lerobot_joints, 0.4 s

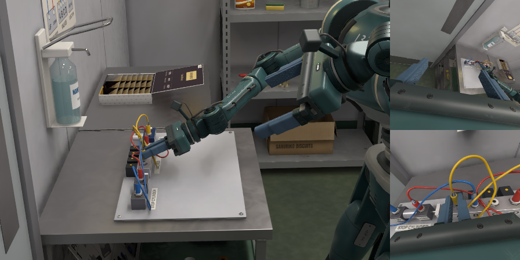R joints 48 41 -75 94 -12 -47 -94, 620 -185 77, 92 6 -39, 7 -100 -1, 12. L joints 4 72 50 106 -75 90 10, 393 444 446, 73 -44 -53, -28 -89 37, 110. Torso joints 467. Base. Camera 554 1345 795, -4 -92 -39, -100 6 -3
{"right_j1.pos": 47.7, "right_j2.pos": 40.9, "right_j3.pos": -75.3, "right_j4.pos": 93.6, "right_j5.pos": -12.2, "right_j6.pos": -46.8, "right_j7.pos": -94.4, "right_grip.pos": 10, "left_j1.pos": 3.7, "left_j2.pos": 71.9, "left_j3.pos": 49.7, "left_j4.pos": 106.3, "left_j5.pos": -75.3, "left_j6.pos": 90.1, "left_j7.pos": 10.5, "left_grip.pos": 100, "t1.pos": 466.7, "forward.pos": 0.0, "left.pos": 0.0, "turn_left.pos": 0.0}

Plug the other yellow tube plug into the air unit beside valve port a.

{"right_j1.pos": 46.9, "right_j2.pos": 39.9, "right_j3.pos": -75.5, "right_j4.pos": 91.0, "right_j5.pos": -12.6, "right_j6.pos": -45.2, "right_j7.pos": -93.8, "right_grip.pos": 0, "left_j1.pos": 3.7, "left_j2.pos": 72.2, "left_j3.pos": 49.2, "left_j4.pos": 106.1, "left_j5.pos": -75.2, "left_j6.pos": 89.7, "left_j7.pos": 10.4, "left_grip.pos": 100, "t1.pos": 466.5, "forward.pos": -0.1, "left.pos": -0.2, "turn_left.pos": 0.0}
